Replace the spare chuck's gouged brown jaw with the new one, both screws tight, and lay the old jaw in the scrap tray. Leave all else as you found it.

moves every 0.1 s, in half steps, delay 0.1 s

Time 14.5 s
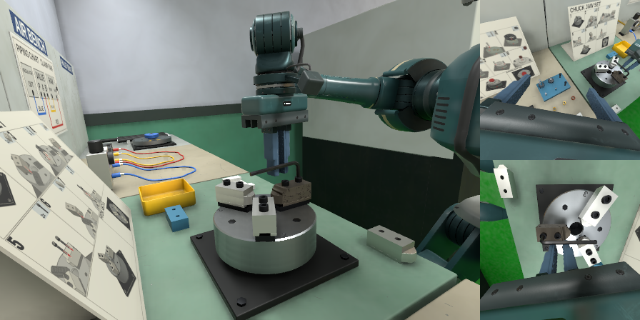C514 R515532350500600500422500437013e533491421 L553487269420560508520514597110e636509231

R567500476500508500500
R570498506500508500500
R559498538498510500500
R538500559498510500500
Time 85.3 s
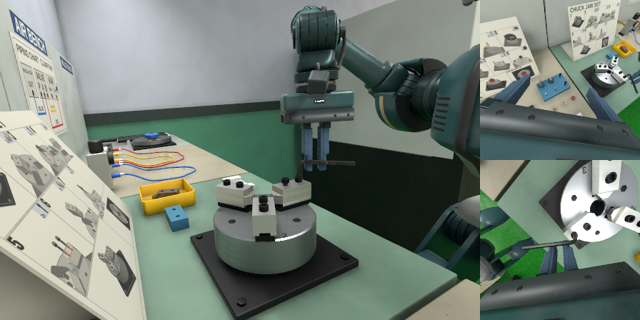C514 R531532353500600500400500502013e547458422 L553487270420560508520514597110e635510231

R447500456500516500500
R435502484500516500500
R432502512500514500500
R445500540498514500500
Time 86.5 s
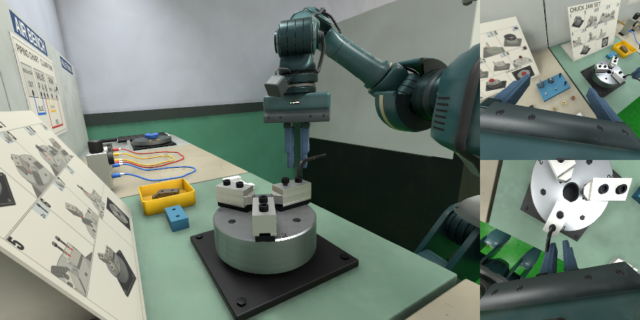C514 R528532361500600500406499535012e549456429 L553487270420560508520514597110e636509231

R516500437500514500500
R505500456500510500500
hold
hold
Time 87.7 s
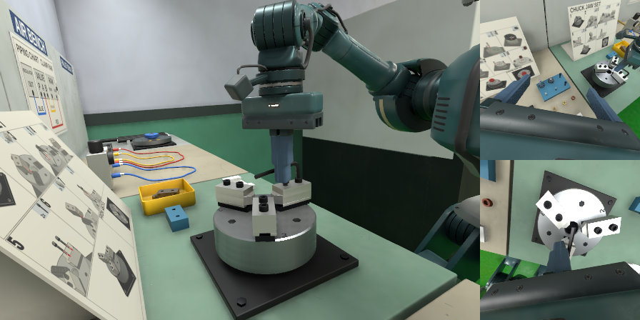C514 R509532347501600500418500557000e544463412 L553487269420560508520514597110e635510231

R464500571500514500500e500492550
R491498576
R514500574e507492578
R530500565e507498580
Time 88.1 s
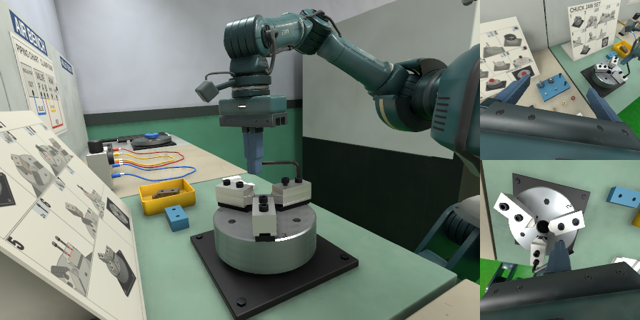C514 R505531360501600500421500562000e545461425 L553487269420560508520514597110e636509231

R540500555500500500500
R552500546
R563500540
R569500530
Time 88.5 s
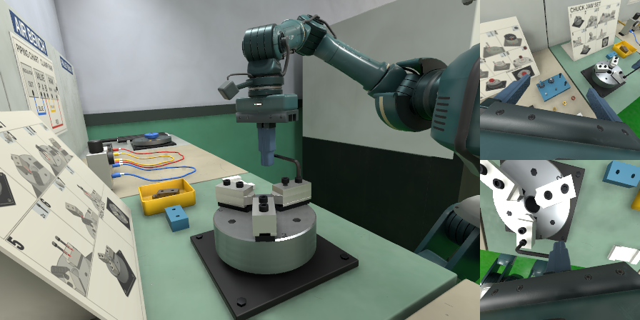C514 R514532370499600499421500562000e548459438 L553488269420560508520513597110e636509231

R573500518
R578500505
R576500497
R570500490e512482486
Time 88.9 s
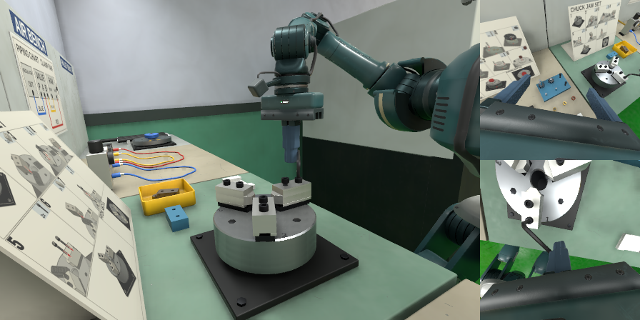C514 R526531371498600499422499562000e552456441 L552488269420560508520513597110e636509231

R566500486
R561500486
R555500486
R502496504500500500510
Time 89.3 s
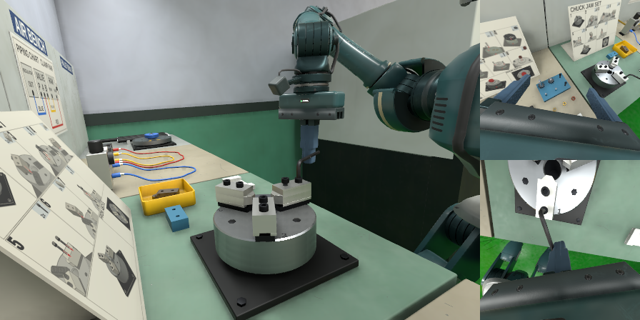C514 R532531368497600499423498563000e553454438 L552488270421560508520514597110e635509232

R498496508500498500505
hold
hold
hold
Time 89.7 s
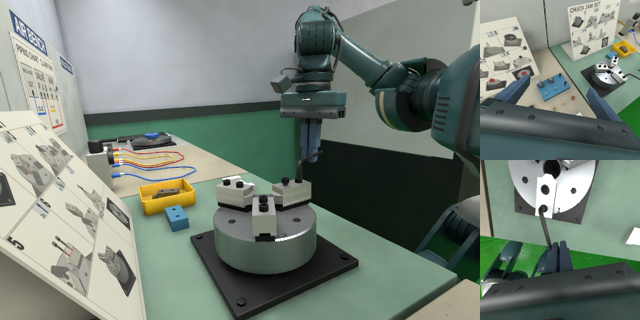C514 R532531369496600499422497563000e553454439 L553487270420560508520514597110e636509232

R486502504500500500512
R474500509
R474490507
R480478499
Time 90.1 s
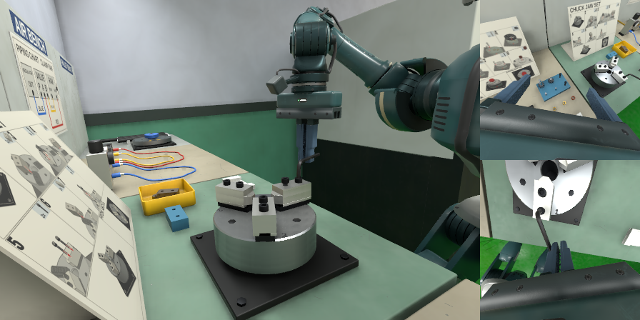C514 R529531371496600499422498563012e552455440 L553487269420560508520514597110e636509231

R484464489498500500500
R487456480
R491466466496500502500
R498482452494498502500
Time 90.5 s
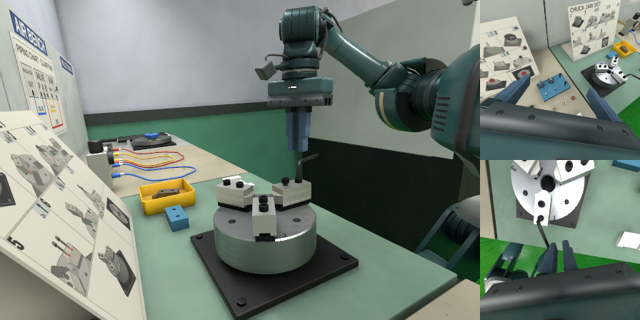C514 R525523366496600498422499563012e552454438 L553487270420560508520514597110e636509231

R500498448492498502500
R501506456494498502500e495498470
R501506474496500502500
hold
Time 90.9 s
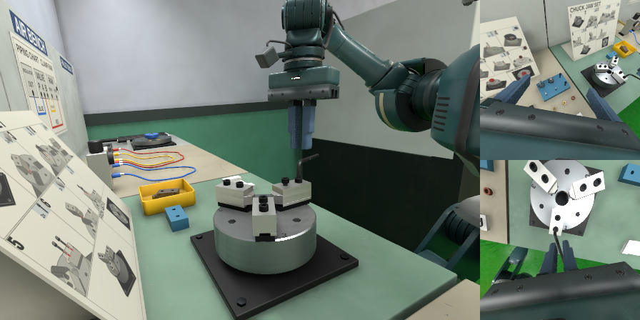C514 R526523358495600494421500562012e551454431 L553487269420560508520514597110e636509231

hold
hold
hold
hold
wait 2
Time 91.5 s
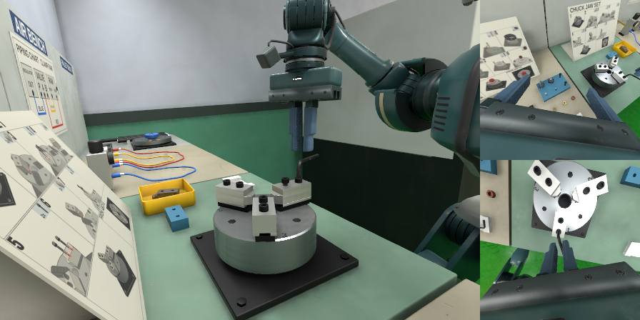C514 R525523357495600493422500562012e551454432 L553487269420560508520514597110e636509231

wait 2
R502518500500494500500
R502532500500488500500
R500534500
R500524500
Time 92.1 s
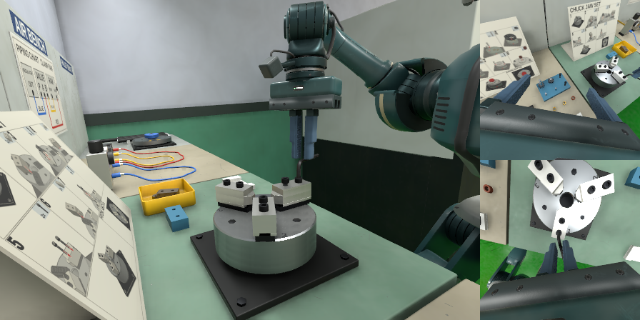C514 R526528357495600493418500558012e549456432 L553487269420560508520514597110e636509231

R502514498
R500504500
hold
hold
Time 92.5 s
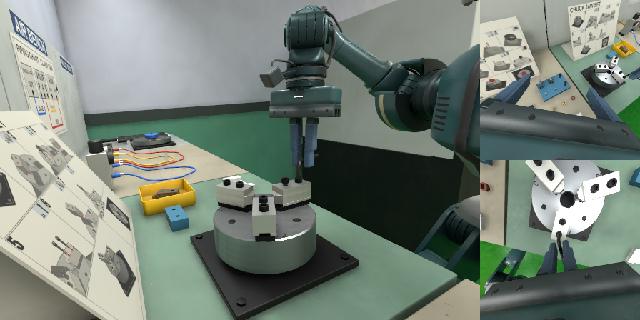C514 R526530357495600493418500558012e549456431 L553487269420560508520514597110e636509231

hold
hold
R500500500500500500488
hold
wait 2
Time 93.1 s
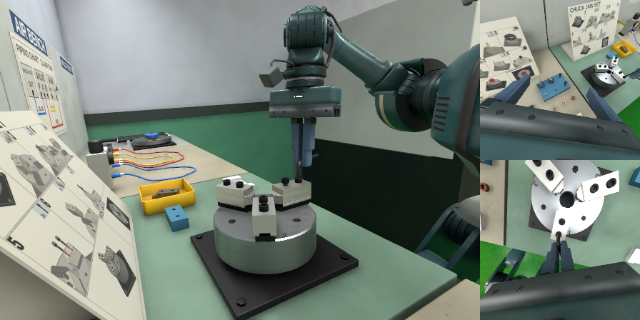C514 R526530357495600493418500558005e549456431 L553487269420560508520514597110e636509231

hold
R500494498502498498500
R500484498504498496500
R496476496506484498500
R490478496508460498500
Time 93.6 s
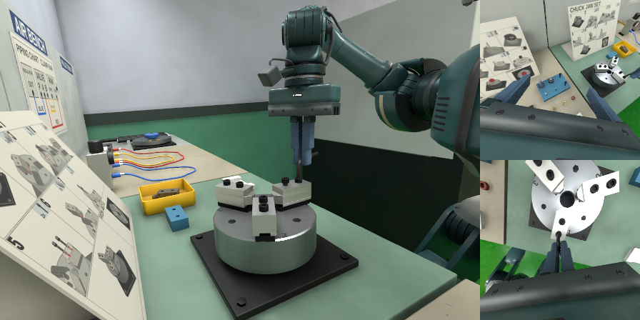C514 R525527357497600495417501556005e549456430 L553487269420560508520514597110e636509231

R482486493508432498500e487516484
R476490491504412500500
R474494491502402502500
R474496491502398502500
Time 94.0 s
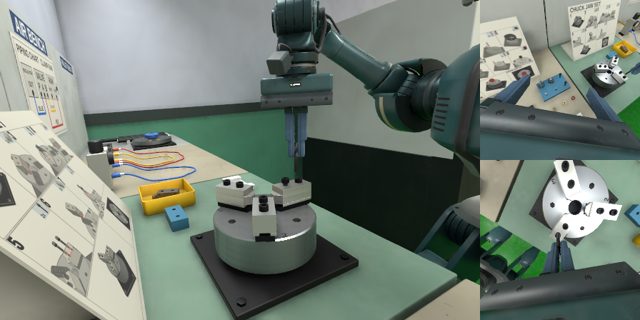C514 R522524355500600498400500505005e545462427 L553487269420560508520514597110e635510231

R474498491502396502500e480528485
R474500491502396502500e484524485
R474502491502398502500e484526485
R476502491500400500500e484526485
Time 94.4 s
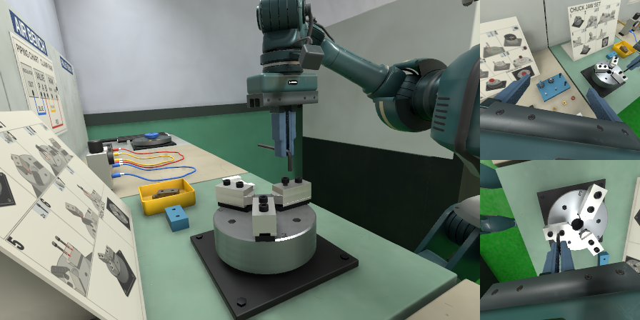C514 R515524353500600500432500427005e541468424 L553487269420560508520514597110e635510231

R480502491500414500500
R484502493500434502500
R490500498500460502500
hold
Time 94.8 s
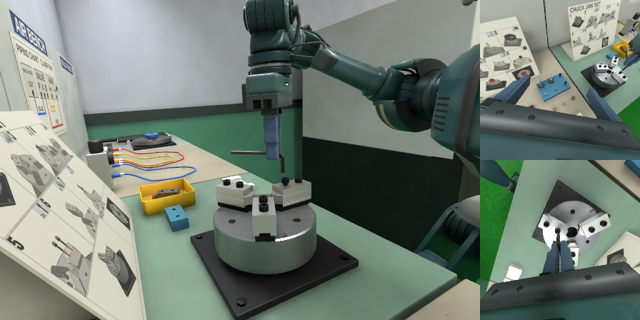C514 R512524352500600500473500404005e539471423 L553487269420560508520514597110e636509231

R500500500
R500500500500500500500
hold
hold
R504502498
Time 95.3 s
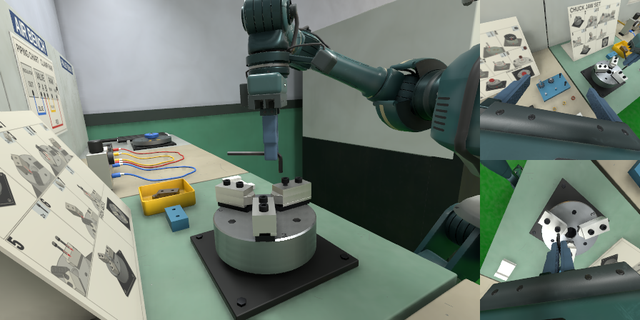C514 R512524352500600500477500403005e539472423 L553487269420560508520514597110e636509231

R512504496502502502500
R512506496504502502500
R508506498
R502506500
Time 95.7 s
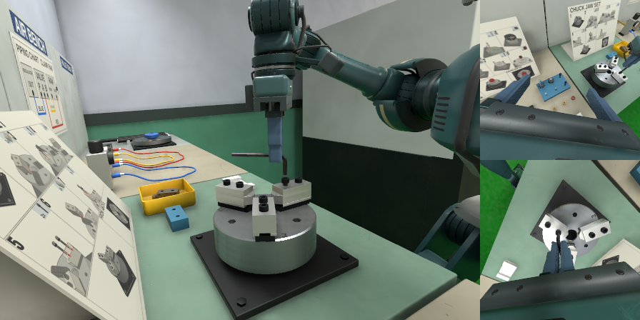C514 R514526351499600502476501403005e539471422 L553487269420560508520514597110e636509231

R500508500
R500508500
R500508500
R500506500
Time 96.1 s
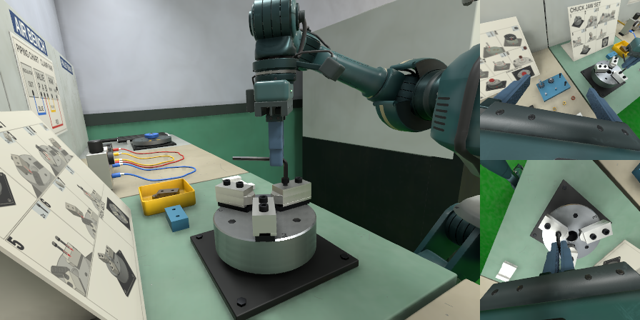C514 R514527351499600501476501403005e539472422 L553487270420560508520514597110e636509231

hold
hold
R500504500
R498502502
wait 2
R498502500
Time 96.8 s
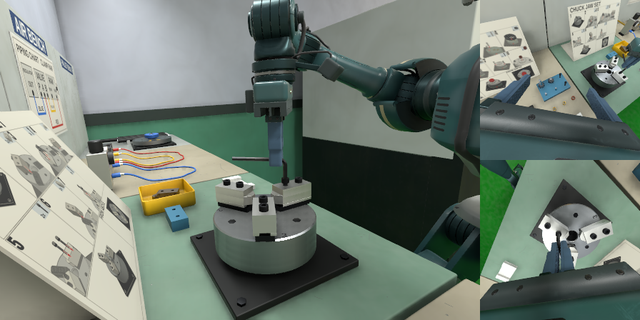C514 R514527352499600501476501403005e538472422 L553487269420560508520514597110e636509231

R496500498
R498500498
R502500496
R504500498
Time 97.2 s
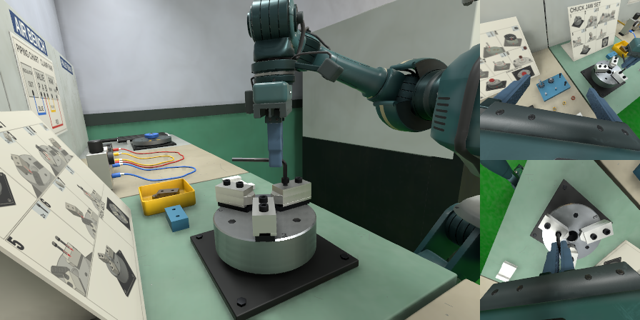C514 R514527351500600502476502403005e538472422 L553487270420560508520514597110e636509232

R504500502
R502500502
R500500502
R500504502
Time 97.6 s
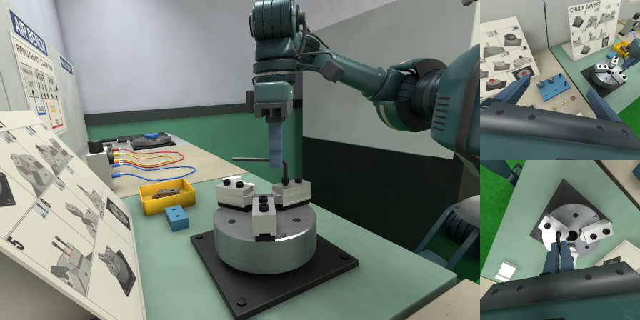C514 R514527352499600501476501403005e538472422 L553487269420560508520514597110e636509231

R500506500
hold
hold
R500500500500500500510
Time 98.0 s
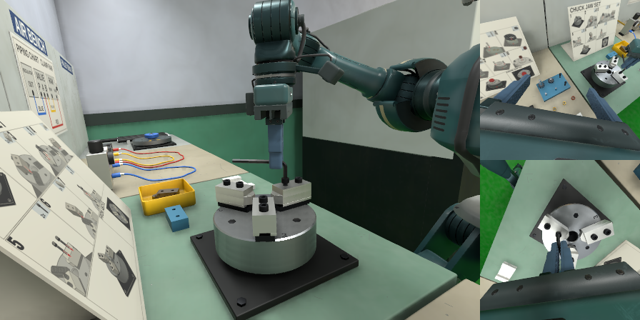C514 R514528352499600501476501403005e538472422 L553487269420560508520514597110e636509231

R500500500500500500507
hold
hold
R500498500
R500490500
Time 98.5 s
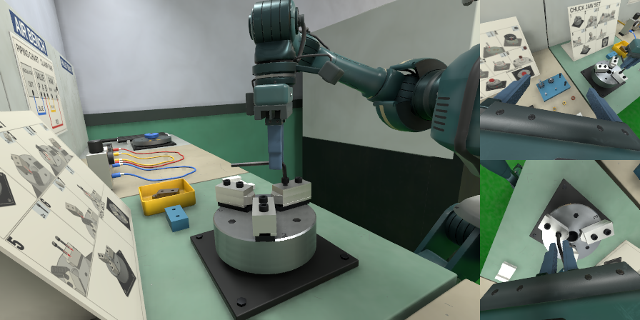C514 R514528352499600501476501403012e538472422 L553487269420560508520514597110e636509231

R498478498
R494468492
R488466486
R483478481
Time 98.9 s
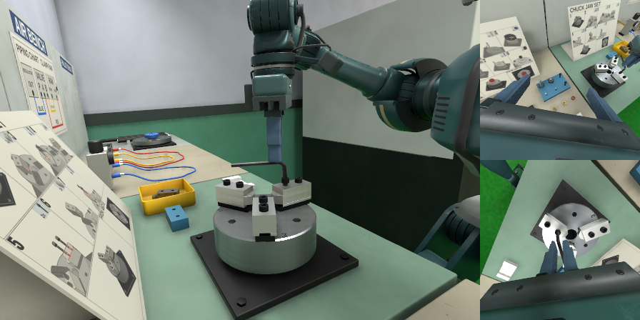C514 R513523350499600501476501403012e539471420 L553487270420560508520514597110e636509231

R481494479498500500500
R485518481
R491538482
R496548486e494516488
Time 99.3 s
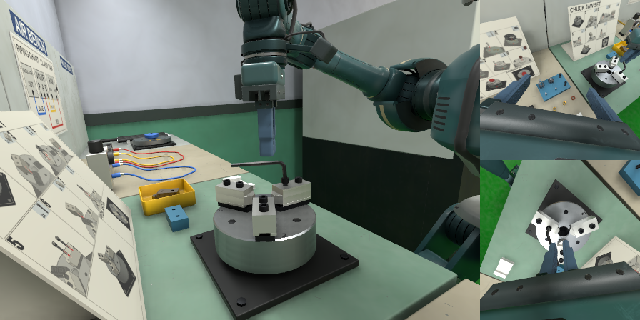C514 R509523346500600501476500403012e538473415 L553487269420560508520514597110e636509231

R498544496e496512502
R497526528498506498500e495506530
R496510560500512498500
R514500568500514500500
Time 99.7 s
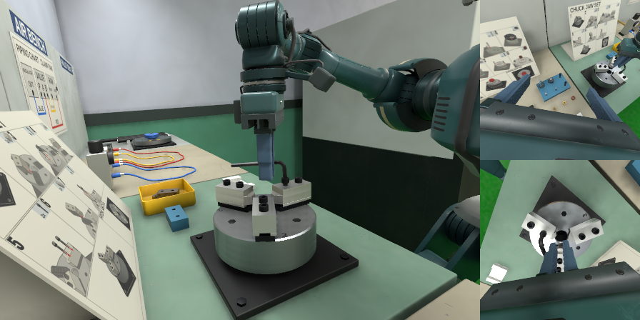C514 R509531349500600500473500404012e537474421 L553487269420560508520514597110e636509231

R536498559500514500500
R557498534500516500500
R568500508500516500500
R565500478500514498500
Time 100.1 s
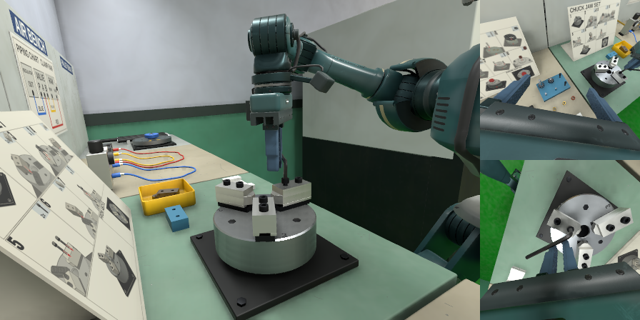C514 R519531359499600500461500408012e540472432 L553487270420560508520514597110e636509231

R552500454500514498500
R524500437500514498500e502486440
R496500432500516500500e500494430
R468500441500516500500e498506436
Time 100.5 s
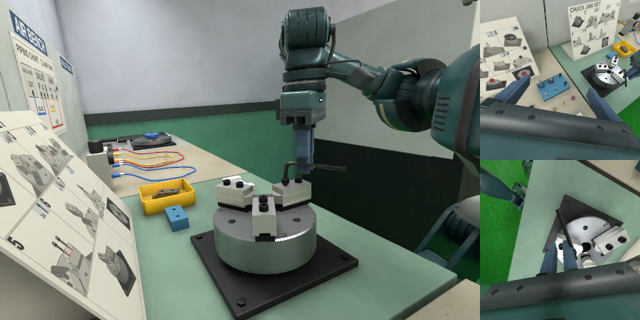C514 R526531349500600500452500412012e540469421 L553487269420560508520514597110e636509231

R447500458500514500500
R432500488500514500500
R433502516500514500500
R447500542498514502500
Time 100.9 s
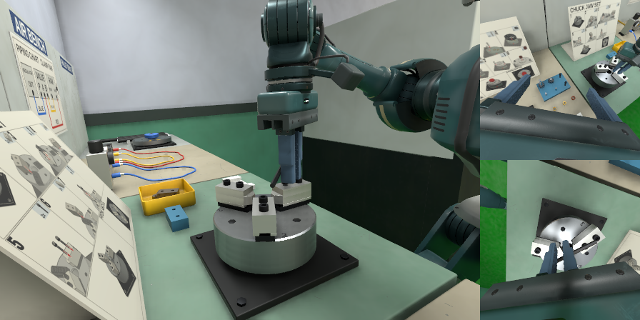C514 R514531343501600501442501418012e539473414 L553487269420560508520514597110e635510231

R466500561498516502500
R498500568500516500500
R528500563500514500500
R553500544500514500500
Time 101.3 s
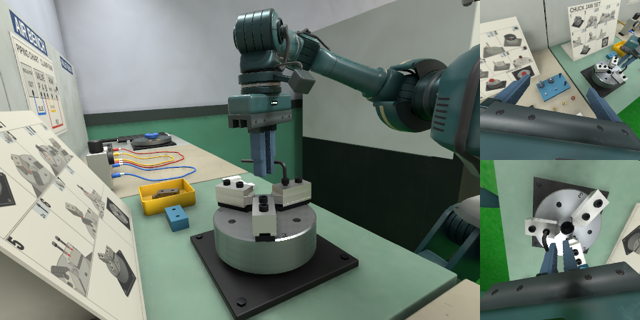C514 R510531355500600500433500426012e539472427 L553487269420560508520514597110e635510231

R565500520500514500500e515476533
R566500488502514498500
R557498464502516498500
R536500441500516498500
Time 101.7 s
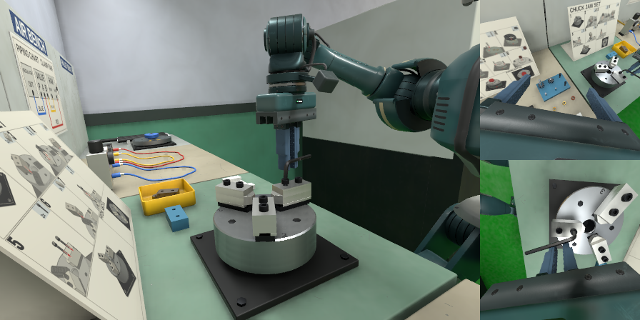C514 R523531357500600500426500433012e541467429 L553487270420560508520514597110e636509231

R510500432500514500500
R478500435500514500500
R454500450500514500500
R437500476498514500500
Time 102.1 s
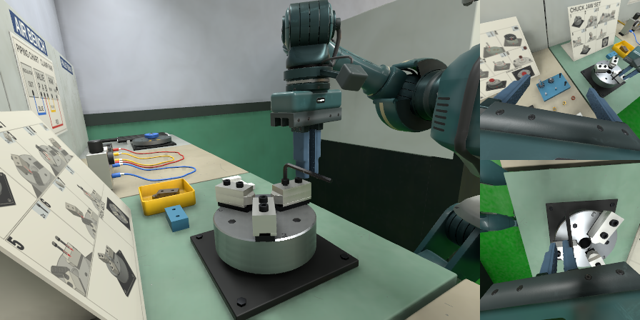C514 R523531344500600501418500442012e540469415 L553487269420560508520514597110e636509231

R430502504500516500500
R441500534500516500500e496506514
R458500555500514502500e499496540
R486498566500514502500e502490560
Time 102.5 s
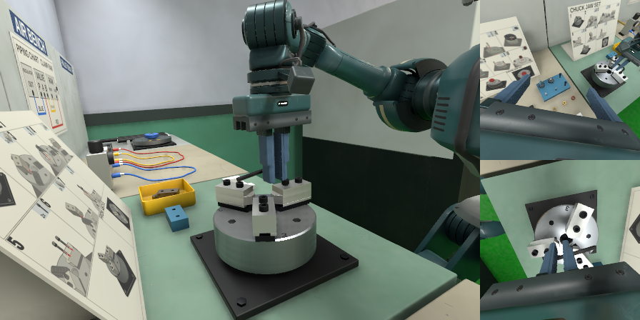C514 R510531346501600500412501452012e539471417 L553487269420560508520514597110e636509231

R514500566500514500500e508486568
R542500551500514500500
R561500532500516500500
R568498502500516500500
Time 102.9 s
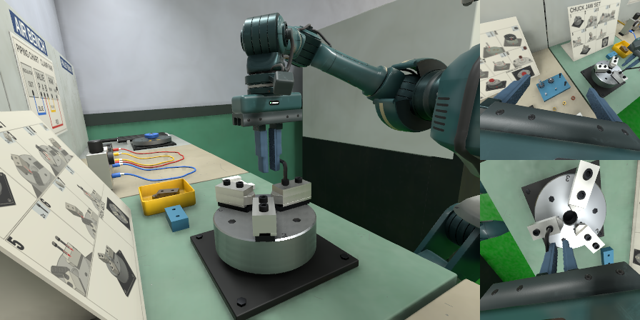C514 R514531359500600500408500462012e542467430 L553487270420560508520514597110e636509231

R565500474500514498500
R546500448500514498500
R520500435500516498500
R490500434500514498500
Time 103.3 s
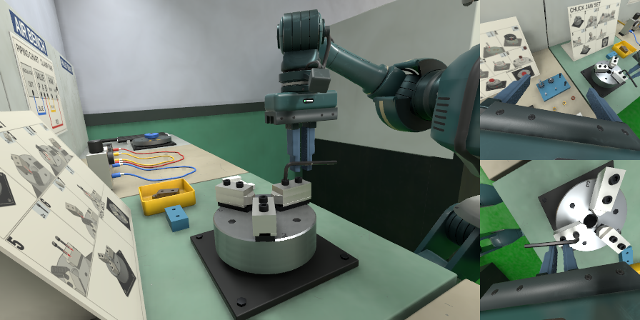C514 R526531352500600500404500473012e542465423 L553487270420560508520514597110e636509231

R462500443500514500500e498508434
R441500464500514500500
R432500492500514502500
R435502524500516502500
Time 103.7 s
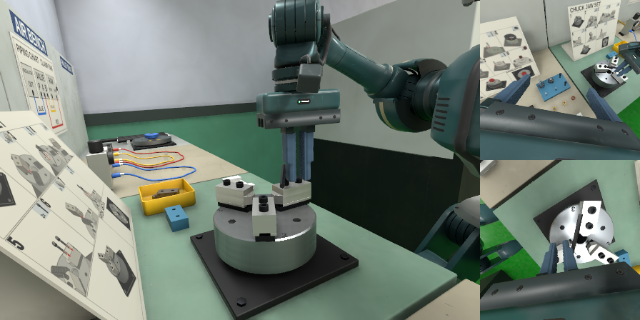C514 R517531342501600500401501483012e541468412 L553487269420560508520514597110e635510231

R448500546498516500500
R476500563498514500500
R504500568500514500500
R532500559500516500500
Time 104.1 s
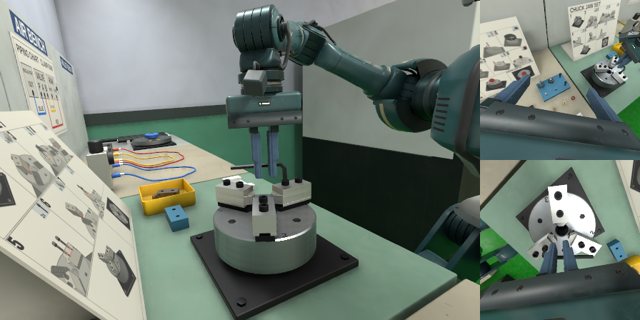C514 R509531352501600500400501495012e541468422 L553487269420560508520514597110e635510231

R555500542500516500500e518472553
R568500514502514500500
R568498486502514500500
R553500458500514498500
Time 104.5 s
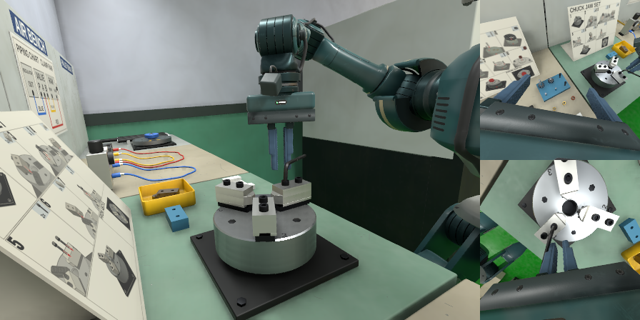C514 R522531358500600500400500508012e544462429 L553487270420560508520514597110e636509231

R532500443500514498500
R515500460
R507500484
hold
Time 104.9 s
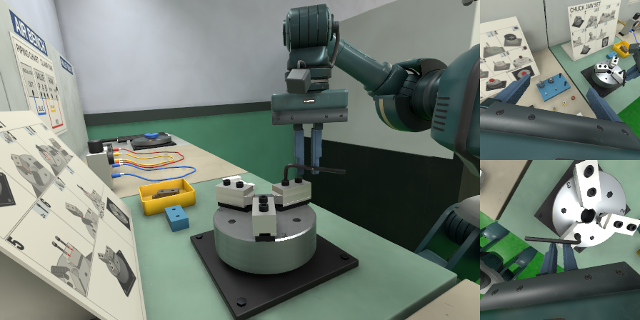C514 R527531350500600500401500514012e544462422 L553487269420560508520514597110e636509231

hold
hold
hold
R483500469500508500488
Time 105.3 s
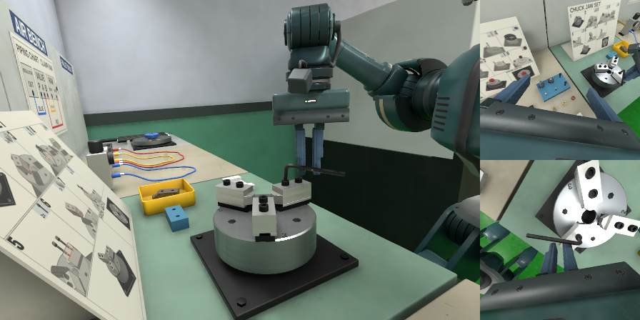C514 R527531350500600500401500514012e544462422 L553487269420560508520514597110e636509231

R464500441500514500500
R444500438500514500500
R427500460500514500500
R418500489500516502500
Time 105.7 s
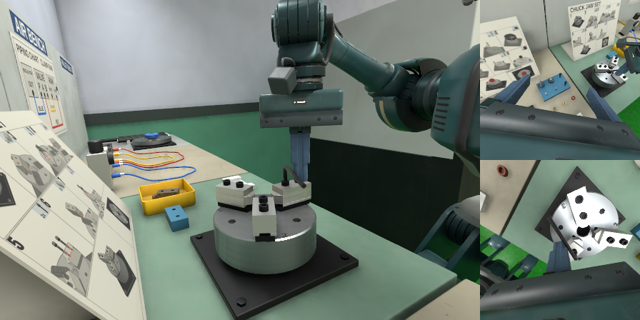C514 R516531339501600500403501524000e542467409 L553487269420560508520514597110e636509231

R418502513500516502500e493520482
R427502538500514502500
R444500556500512500500
R466500571500508500500
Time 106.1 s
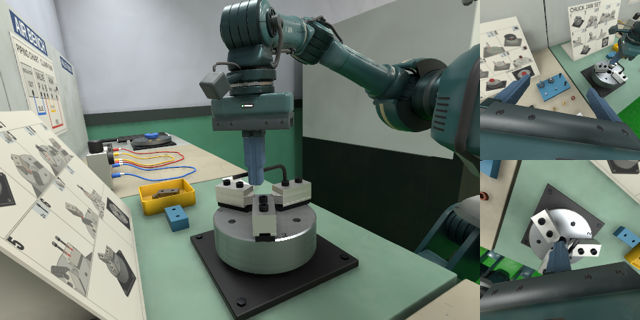C514 R502531344500600500406500534000e540470409 L553487269420560508520514597110e636509231

R489500576
R510498572
R524498565
R536500559
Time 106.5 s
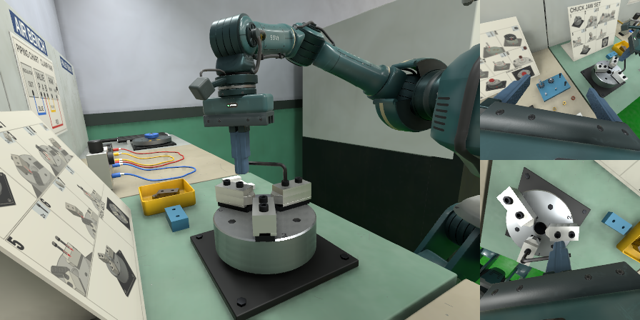C514 R500531359500600499407501536000e541468424 L553487269420560508520514597110e636509231

R546500558e522476565
R556500550
R565502542
R571502530
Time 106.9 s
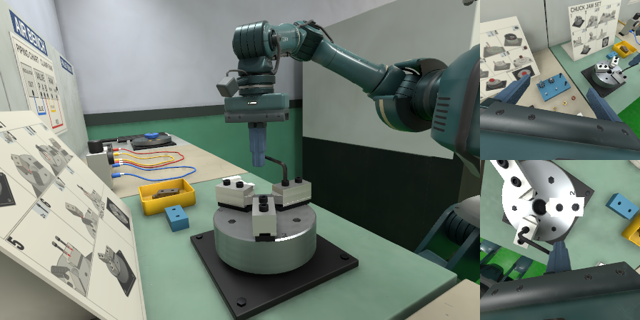C514 R510531367499600498407500536000e545463436 L553488269420560508520513597110e636509231

R575500521504500496500
R572500512
R568500506
R560500502
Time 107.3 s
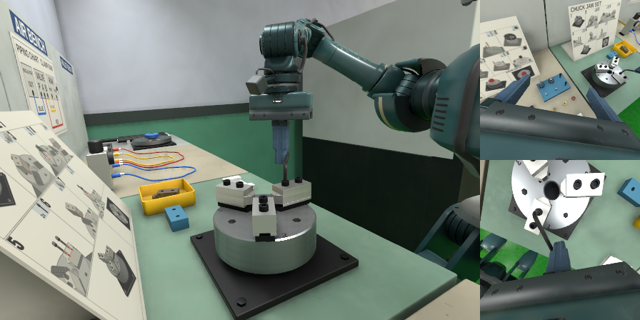C514 R520531368497600498407498537000e548461440 L552488269420560508520513597110e636509231

R556500502
R550502504
hold
hold
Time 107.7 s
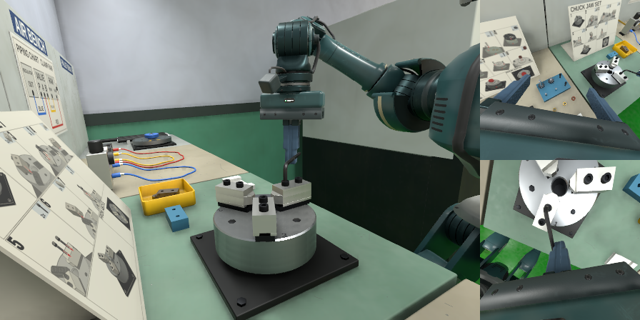C514 R523531367496600498408497538000e548460439 L552488269421560508520513597110e636509232

hold
R518502511504494490512e498500494
R496500512
R482498509
